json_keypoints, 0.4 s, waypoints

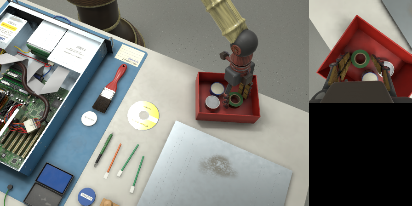R 875 339 24, 25 6 -97, 25 -97 1, 75. Camera 1207 -136 1032, -38 16 -91, 35 94 2
{"arm": {"points": [845.0, 332.3, 140.3, 863.5, 385.4, 24.1, 887.4, 293.2, 24.7]}}

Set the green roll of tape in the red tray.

{"arm": {"points": [844.5, 332.6, 204.8, 863.8, 386.1, 88.9, 887.4, 293.5, 89.5]}}
